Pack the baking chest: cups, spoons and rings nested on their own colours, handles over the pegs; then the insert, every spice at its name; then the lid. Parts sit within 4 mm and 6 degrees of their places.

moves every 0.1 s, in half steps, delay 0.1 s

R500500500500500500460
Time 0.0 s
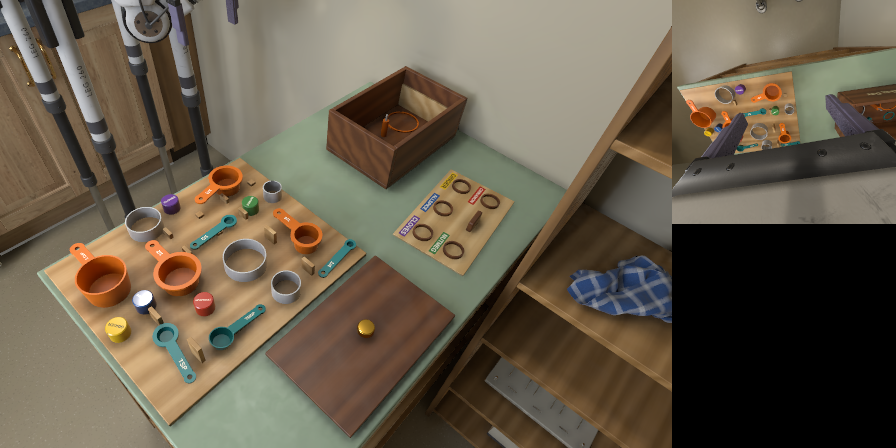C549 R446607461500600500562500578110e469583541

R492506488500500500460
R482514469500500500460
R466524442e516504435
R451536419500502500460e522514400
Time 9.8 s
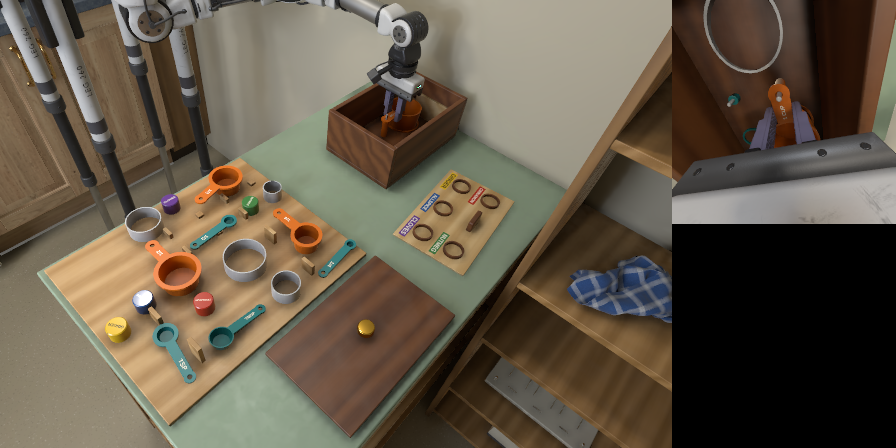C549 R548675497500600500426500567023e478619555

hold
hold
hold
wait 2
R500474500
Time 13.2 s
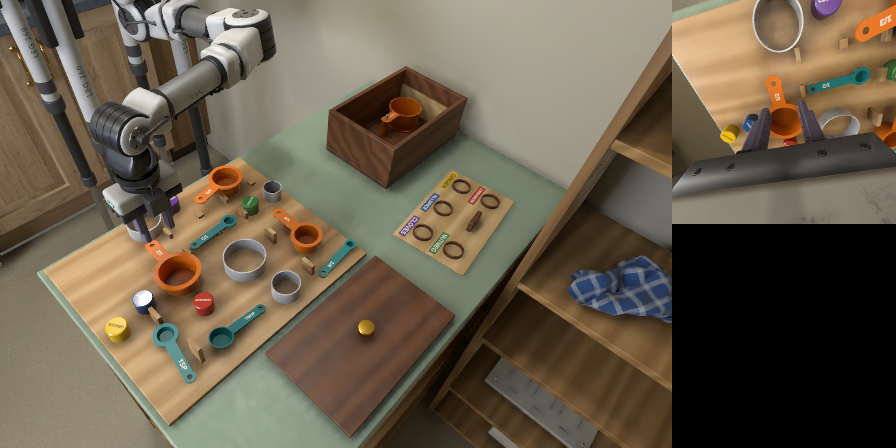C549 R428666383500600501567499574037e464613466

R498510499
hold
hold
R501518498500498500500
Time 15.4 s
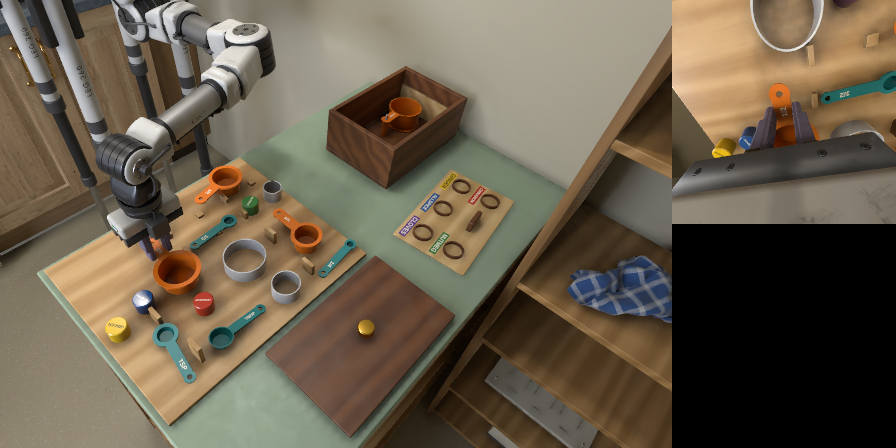C549 R428676382500600500567500575023e464619465

R550426546500496500500
R572436567500488500500
R584450580500482500500
R589464587500474500500
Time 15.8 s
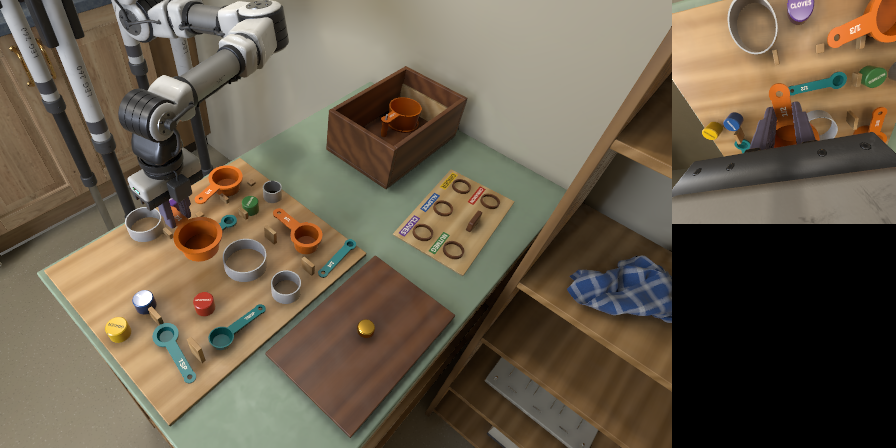C549 R439663393500600500562500579023e470611475

R592474587502466501500
R593476588502460501500
R595476589503458500500
R592476589501456498500
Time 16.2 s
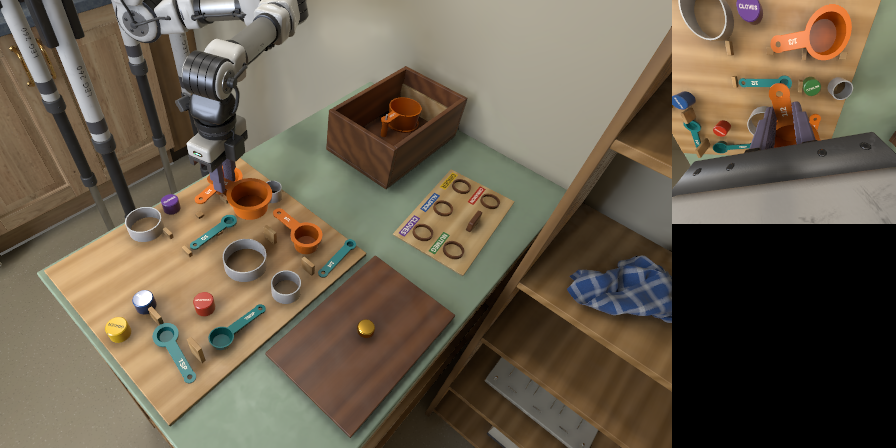C549 R456657409499600499544501590023e479608497

R593478588500456500500
R593478588500456500500
R593476588500454500500
R593476588501454498500
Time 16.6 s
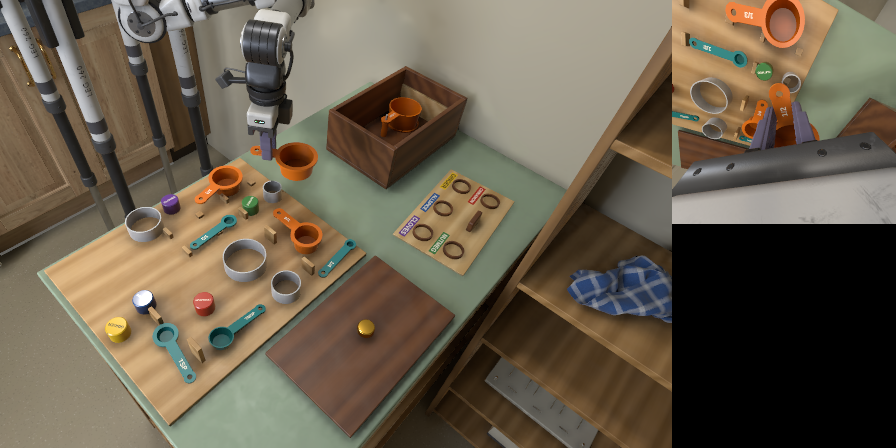C549 R476652428499600499513501599023e482605518

R593476588503456500500e489482577
R595478586502456501500
R593478588500456500500
R595478589501456498500
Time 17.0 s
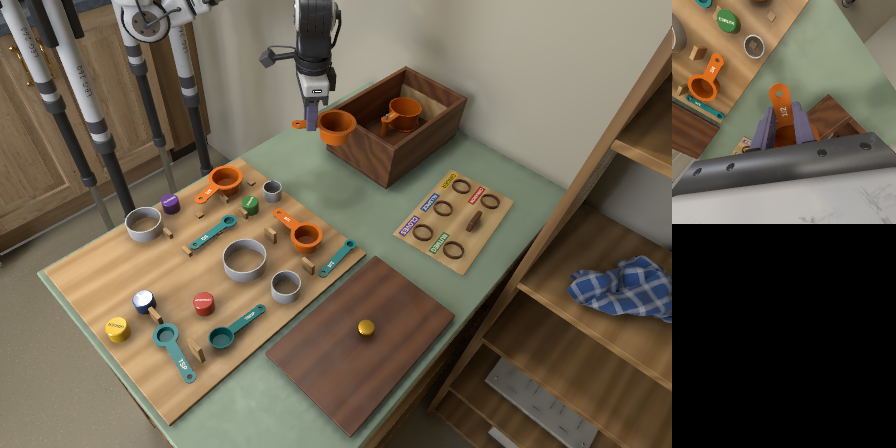C549 R498647449499600500476500597023e480602535

R595476589501456498500
R595480589501456498500
R595486589501456498500
R595492589501460498500
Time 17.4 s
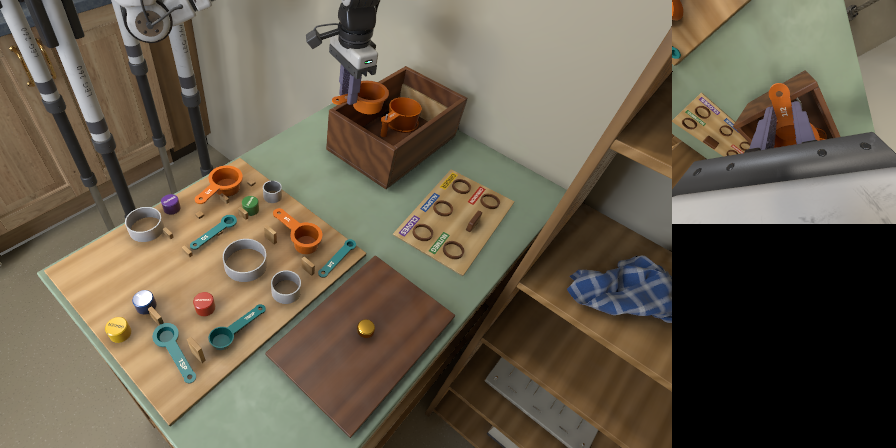C549 R518642468499600500446500584023e477601546

R593500588500466500500
R592516587500474500500
R589534581501482498500
R573554568500490497500
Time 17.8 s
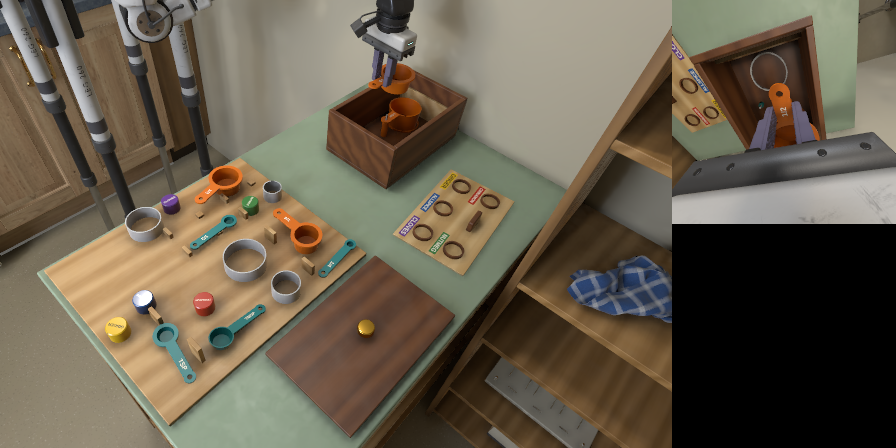C549 R535643485499600500429499571023e476602550

R555570552
R534582531501500498500
R515584513
R505568504
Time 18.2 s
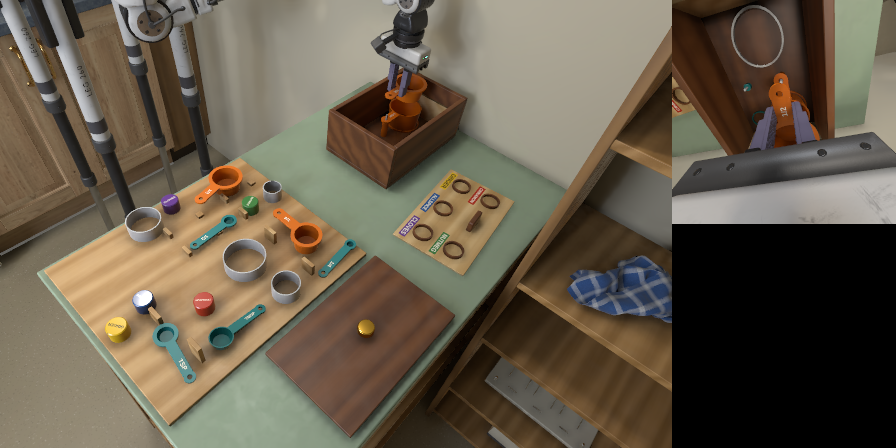C549 R547657497499600500426500567023e478610553

R500546500
R498522499
hold
hold
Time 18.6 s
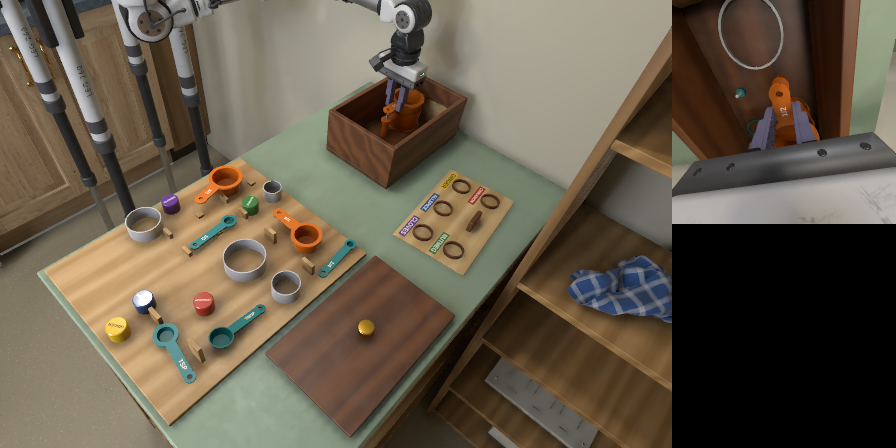C549 R548667497500600500426500567023e478615554

hold
R500500500
R500506500
R500510500
R500510500
R500510500
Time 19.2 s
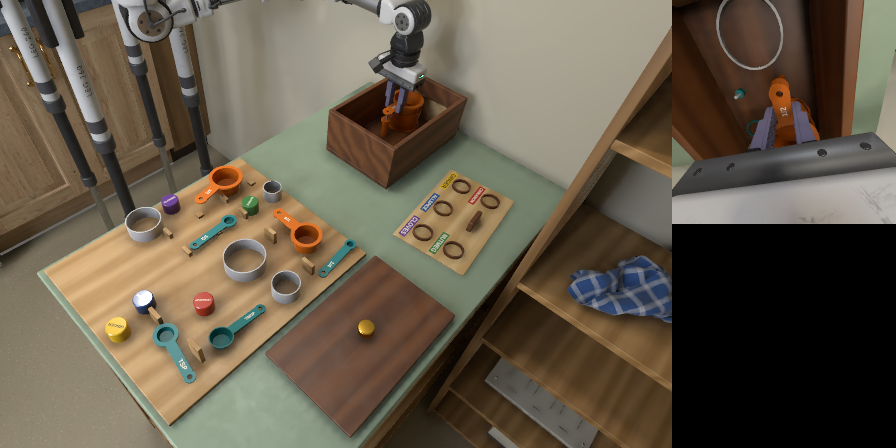C549 R548669497500600500426500567023e478616554

R500510500
R500510500
R500510500
R500512500
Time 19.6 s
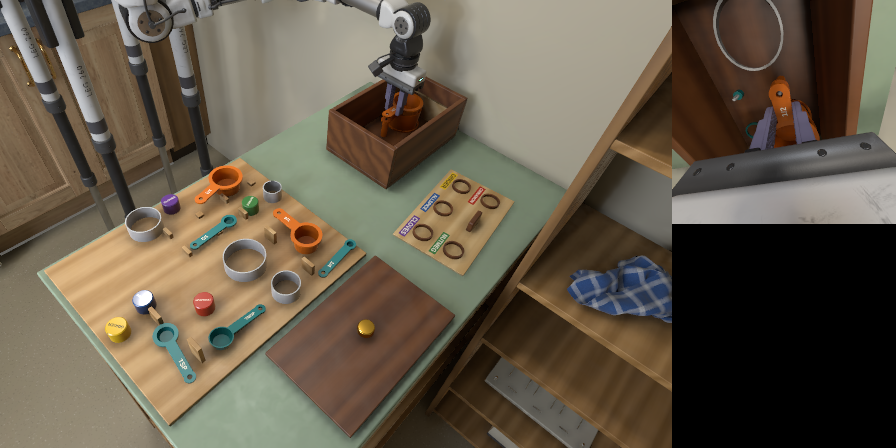C549 R548671497500600500426500567023e478617554

R500512500
R500508500
hold
hold
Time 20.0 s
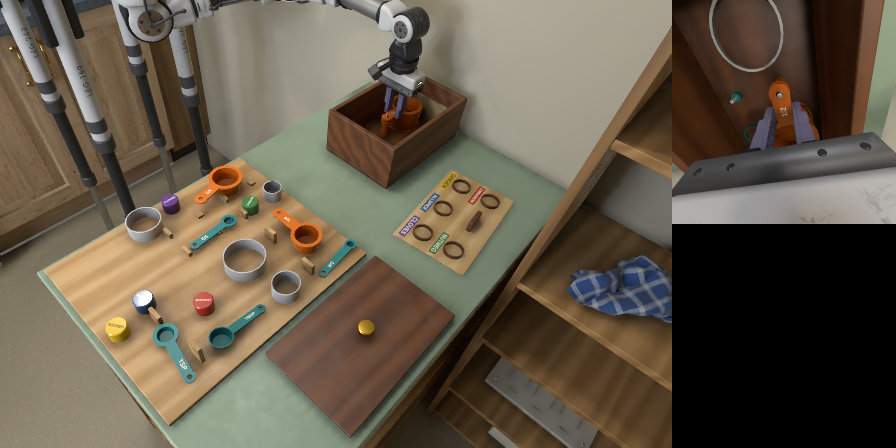C549 R548673497500600500426500567023e478618554

R500500500500500500510
R500500500500500500507
hold
hold
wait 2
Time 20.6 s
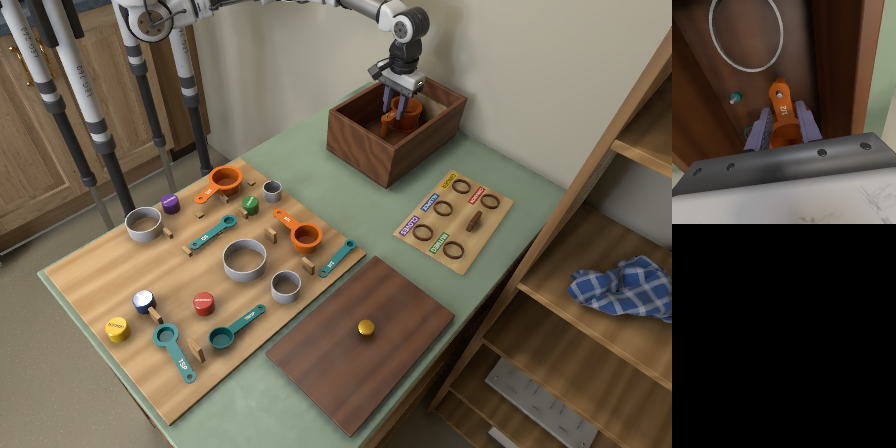C549 R548673497500600500426500567033e478618555

hold
hold
R500476500
R497452497
R482428487
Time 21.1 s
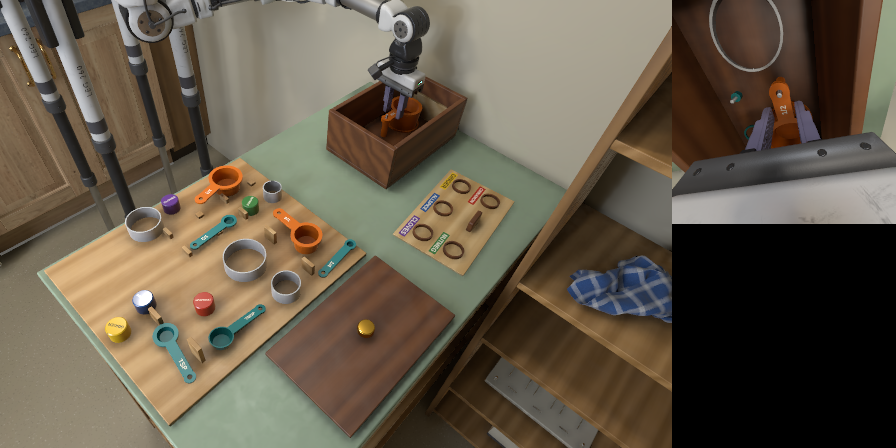C549 R548671497500600500426500567030e478617554

R463422476
R434432457500498500500
R412450443500496500507
R398472434500496500500
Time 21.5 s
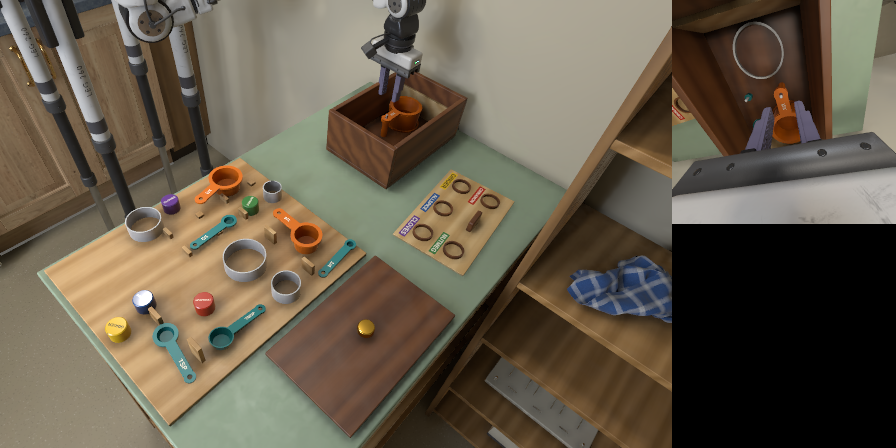C549 R540656492500600500426500567030e476609555

R394488430499494502500
R392500429499492502500
R391508428500492503500
R391512428500492503500
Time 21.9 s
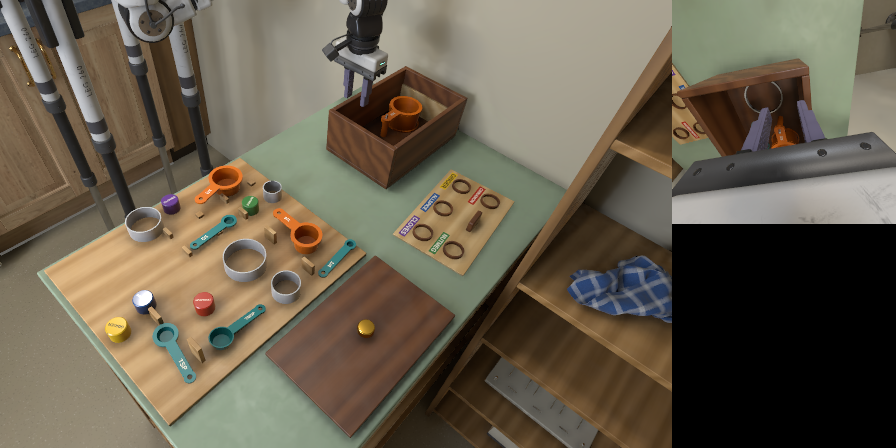C549 R519653478501600500423501564037e474604556

R391514428499492502500e505482473
R391514428499492502500
R390512429499492502500
R392512429500494500500e514498446
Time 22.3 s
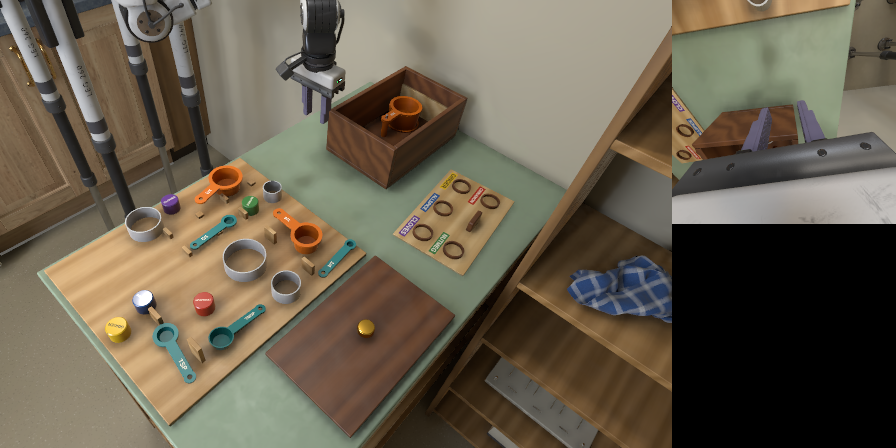C549 R499655464501600500420500560037e476601550

R392512429500494500500e522518437
R392512429499492502500e521516429
R394512430499492502500
R394516430499494502500
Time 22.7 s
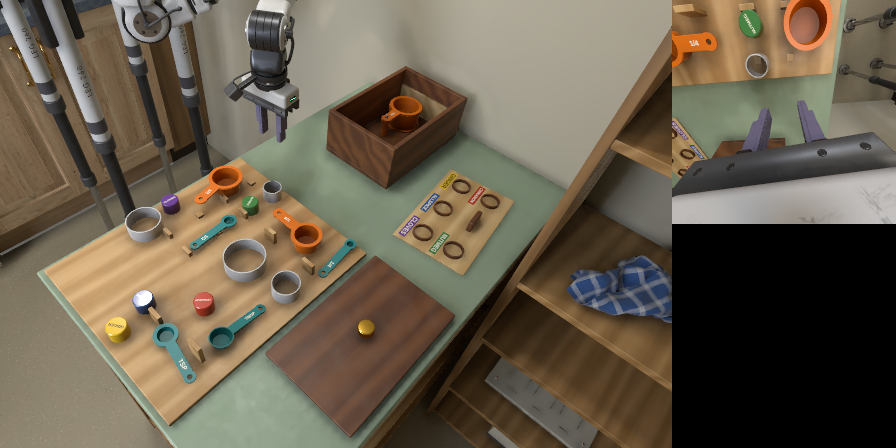C549 R473658447500600500416500555037e479602537

R394520430500496500500
R403532435500496500500
R416544444
R445550463
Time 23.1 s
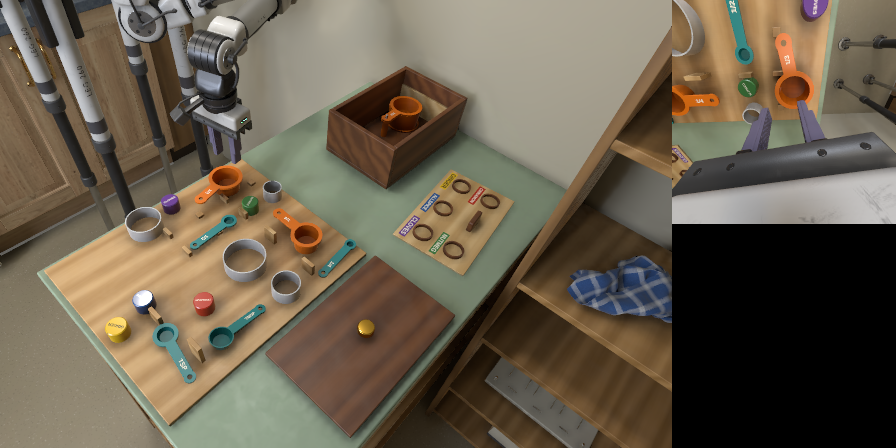C549 R451662432501600500414500552037e480600518

R472544484
R491526495499500502500
hold
hold
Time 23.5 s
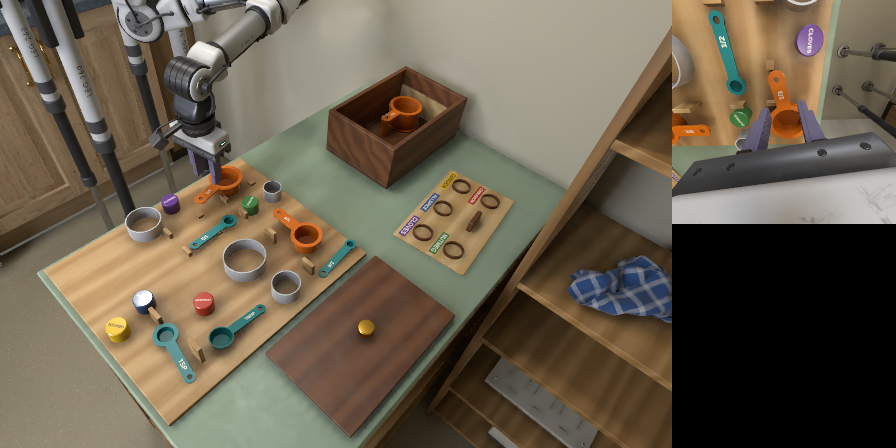C549 R443671427500600500414500551037e480603509

R500500500
R500504500
R503520497500498500500
R502536494
R501538496500498500500
